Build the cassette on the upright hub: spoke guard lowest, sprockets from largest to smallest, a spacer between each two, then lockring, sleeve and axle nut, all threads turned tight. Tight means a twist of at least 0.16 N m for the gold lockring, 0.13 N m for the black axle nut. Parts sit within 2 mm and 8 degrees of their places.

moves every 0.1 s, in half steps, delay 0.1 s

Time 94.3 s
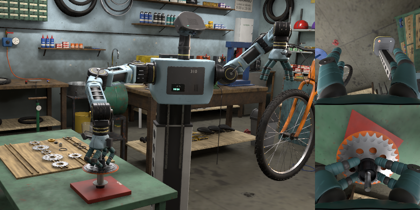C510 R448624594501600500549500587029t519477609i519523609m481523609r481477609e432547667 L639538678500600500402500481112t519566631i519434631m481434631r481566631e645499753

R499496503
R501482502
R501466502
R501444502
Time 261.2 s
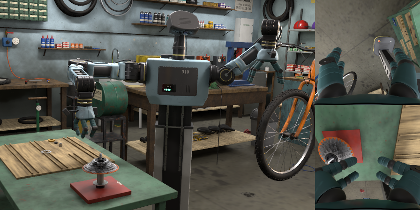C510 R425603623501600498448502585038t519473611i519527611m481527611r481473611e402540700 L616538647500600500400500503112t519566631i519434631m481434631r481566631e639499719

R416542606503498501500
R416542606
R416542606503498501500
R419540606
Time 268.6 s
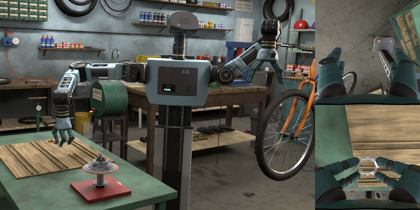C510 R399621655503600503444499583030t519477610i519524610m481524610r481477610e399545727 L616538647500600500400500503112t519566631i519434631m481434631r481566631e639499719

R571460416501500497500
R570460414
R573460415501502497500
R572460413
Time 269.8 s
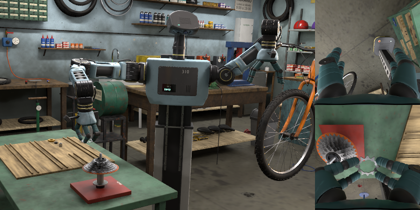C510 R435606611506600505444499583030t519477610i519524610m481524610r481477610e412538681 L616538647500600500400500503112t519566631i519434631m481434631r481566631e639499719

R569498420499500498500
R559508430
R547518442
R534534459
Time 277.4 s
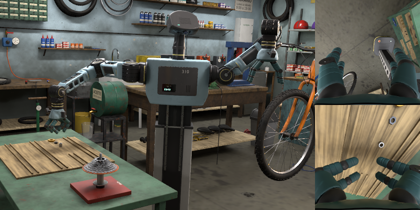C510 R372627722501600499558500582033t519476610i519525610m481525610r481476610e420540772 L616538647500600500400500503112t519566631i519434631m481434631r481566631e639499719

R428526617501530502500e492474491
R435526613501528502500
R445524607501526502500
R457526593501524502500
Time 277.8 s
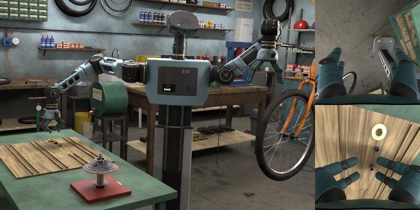C510 R360631741501600499571500571033t519476610i519525610m481525610r481476610e419538771 L616538647500600500400500503112t519566631i519434631m481434631r481566631e639499719

R468530579501520502500
R480536556501516502500
R490540534501512502500
R498534515501510502500
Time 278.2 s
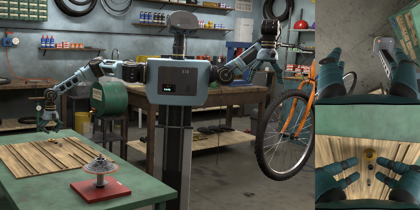C510 R356637752501600499578500563033t519476610i519525610m481525610r481476610e418542770 L616538647500600500400500503112t519566631i519434631m481434631r481566631e639499719

R501522506
R501508502
hold
hold
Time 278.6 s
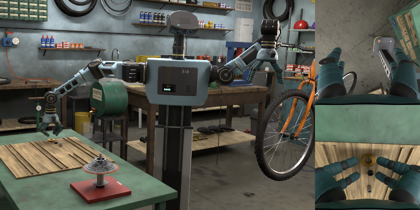C510 R356640753500600499579500561033t519476610i519525610m481525610r481476610e418544770 L616538647500600500400500503112t519566631i519434631m481434631r481566631e639499719

R503516501e499512498
R504532502503498501500e498526497
R504540502e496526493
R503536501
R503522501500500500500
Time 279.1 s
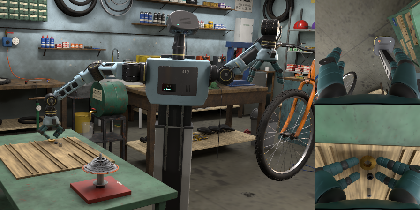C510 R356645753500600500579500561033t519476610i519525610m481525610r481476610e417548769 L616538647500600500400500503112t519566631i519434631m481434631r481566631e639498719

R502510499
hold
Rt500504499i500496499m500496499r500506499
hold
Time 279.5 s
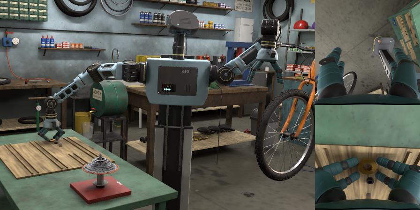C510 R356647753500600500579500561031t519477610i519524610m481524610r481477610e417548769 L616538647500600500400500503112t519566631i519434631m481434631r481566631e639498719

Rt500505500i500495500m500495500
Rt500505500i500495500m500495500r500505500
Rt500505500i500495500m500495500r500505500
Rt500505500i500495500m500495500r500505500
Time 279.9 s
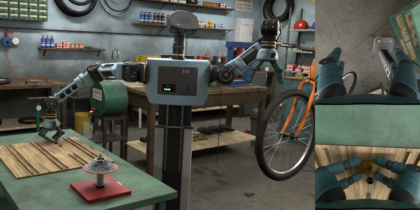C510 R356647753500600500579500561019t519483609i519518609m481518609r481483609e417548769 L616538647500600500400500503112t519566631i519434631m481434631r481566631e639498719

Rt500505500i500495500m500495500r500505500
Rt500505500i500495500m500499500r500501500
Rt500501498i500498498m500497498r500503498
Rt500503497i500495496m500495496r500505496
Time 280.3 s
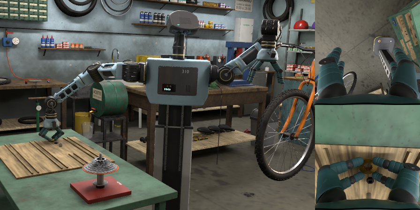C510 R356646753500600500579500561015t519485610i519516610m481517610r481485610e417548769 L616538647500600500400500503112t519566631i519434631m481434631r481566631e639498719

Rt500504495i500492494m500492494r500508494
Rt500504497i500494496m500493496r500506496
hold
Rm500493496r500507496
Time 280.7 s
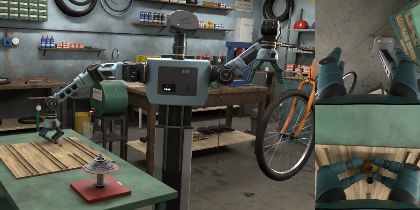C510 R356647753500600500579500561015t519485609i519516609m481517610r481485609e417548769 L616538647500600500400500503112t519566631i519434631m481434631r481566631e639498719

hold
R500496500
R500490500i500493496
R500484500m500493495
R503478501r500507495
R503472501m500492495
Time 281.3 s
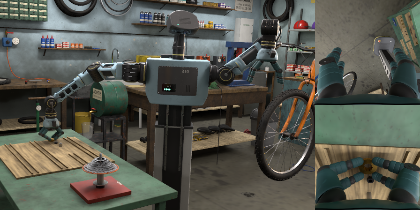C510 R356645753500600500579500561015t519485609i519516609m481517610r481485609e417547769 L616538647500600500400500503112t519566631i519434631m481434631r481566631e639498719

R502470499
R500478500
hold
hold
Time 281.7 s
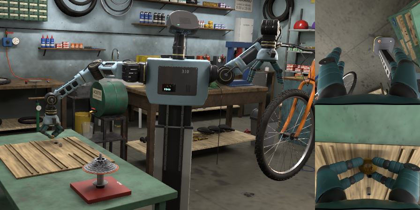C510 R356641753500600500579500561015t519485609i519516609m481517610r481485609e418544770 L616538647500600500400500503112t519566631i519434631m481434631r481566631e639498719

hold
R511494484500494500500
R522488466500488500500
R536480444500480500500
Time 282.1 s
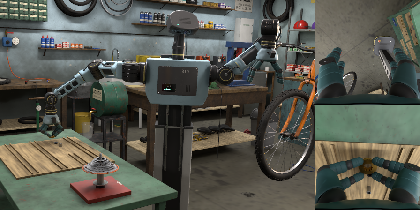C510 R357640751500600500577500563015t519485609i519516609m481517610r481485609e418543770 L616538647500600500400500503112t519566631i519434631m481434631r481566631e639498719

R545476427500474500500e497454495
R557470408500466500500
R563468395499462498500
R569466385499458498500
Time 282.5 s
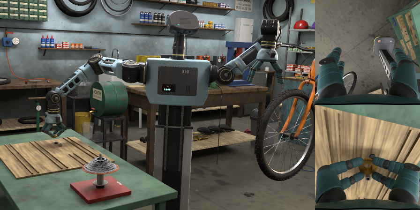C510 R365636737499600500565500576015t519485609i519516609m481517610r481485609e418535769 L616538647500600500400500503112t519566631i519434631m481434631r481566631e639499719

R572466383499456498500e490470483
R571464381499456498500e485482479
R571464381499456498500e483486475
R569462382499456498500e477492469
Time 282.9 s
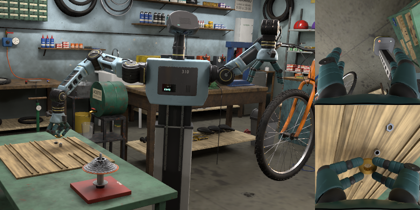C510 R377630717500600500544500590015t519485609i519516609m481517610r481485609e415531766 L616538647500600500400500503112t519566631i519434631m481434631r481566631e639499719

R571464381499456498500e473496463
R570464384499458498500e470506462
R572464383499458498500
R569464382499458498500
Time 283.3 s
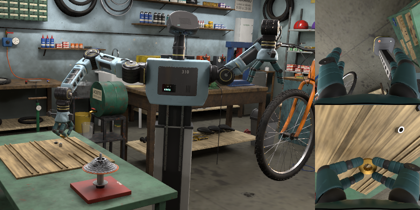C510 R388624697500600501521499598015t519485609i519516609m481517610r481485609e411531759 L616538647500600500400500503112t519566631i519434631m481434631r481566631e639499719

R569464382499456498500
R569464382497456499500
R570464384498456501500
R570464384498458501500e465532414
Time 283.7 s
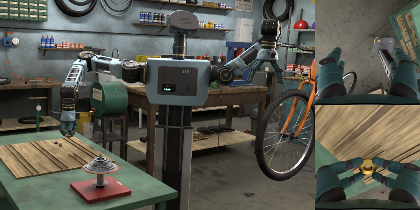C510 R400618677500600500496500600015t519485609i519516609m481517610r481485609e404533747 L616538647500600500400500503112t519566631i519434631m481434631r481566631e639499719

R570464384500458500500e468538407
R570462384499458498500
R570462384499456498500
R570462384499456498500
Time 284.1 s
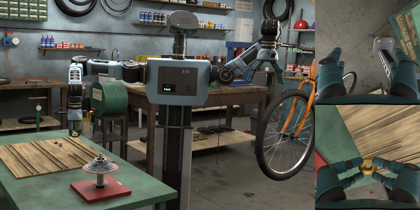C510 R411612657500600501471499596015t519485609i519516609m481517610r481485609e399540731 L616538647500600500400500503112t519566631i519434631m481434631r481566631e639499719

R570464384498456501500
R570464384498458501500
R571464385498458501500
R571464385497458499500
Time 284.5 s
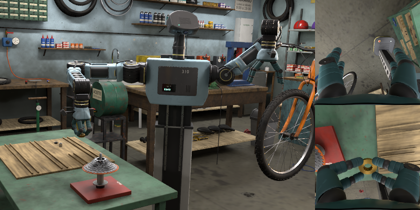C510 R423606638500600501448499585015t519485609i519516609m481517610r481485609e400545710 L616538647500600500400500503112t519566631i519434631m481434631r481566631e639499719

R570466384497458499500
R570474384497458499500
R570480384498458501500e561506380
R569488389498460501500
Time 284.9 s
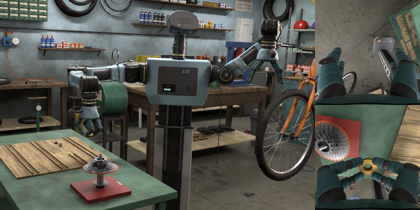C510 R435602618501600501429500570015t519485609i519516609m481517610r481485609e408548689 L616538647500600500400500503112t519566631i519434631m481434631r481566631e639499719

R562492398498462501500
R555498412497466499500
R546506424496472500500
R536518439496476500500
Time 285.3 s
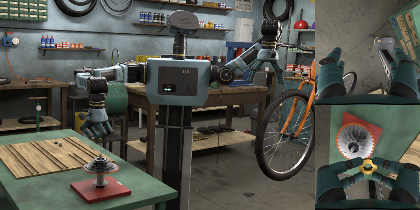C510 R445601601501600501416500554015t519485609i519516609m481517610r481485609e419548673 L617538647500600500400500503112t519566631i519434631m481434631r481566631e639499719

R528532453497478502500
R517546469498480501500
R508558482498480501500
R502560492
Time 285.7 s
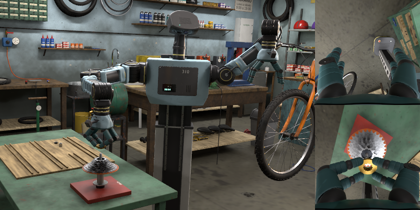C510 R449608595500600501410500543015t519485609i519516609m481517610r481485609e427550668 L617538647500600500400500503112t519566631i519434631m481434631r481566631e639499719

R499552498
R498532501497498499500
hold
hold
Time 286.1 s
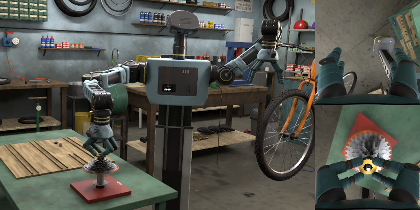C510 R449615594500600500409500540015t519485609i519516609m481517610r481485609e428553667 L616538647500600500400500503112t519566631i519434631m481434631r481566631e639499719

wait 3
R498500504
hold
hold
R498498504
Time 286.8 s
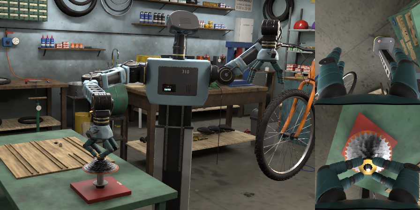C510 R448615594500600500409500540015t519485609i519516609m481517610r481485609e427553668 L616538647500600500400500503112t519566631i519434631m481434631r481566631e639499719

Rt500504498i500492495m500492494r500507496
hold
hold
R499500503
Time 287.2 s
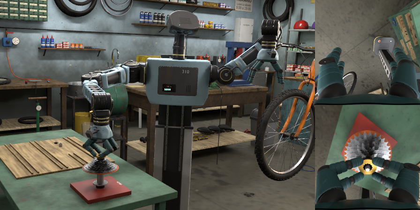C510 R448615594500600500409500540015t519485609i519516609m481516609r481484610e427553668 L616538647500600500400500503112t519566631i519434631m481434631r481566631e639499719

R499502503
R499504503
R501506502
R501506502
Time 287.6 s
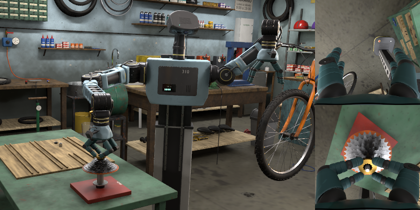C510 R448615594500600500409500540015t519485609i519516609m481516609r481484610e427553668 L616538647500600500400500503112t519566631i519434631m481434631r481566631e639499719

R501506502
hold
R499502503
hold
hold
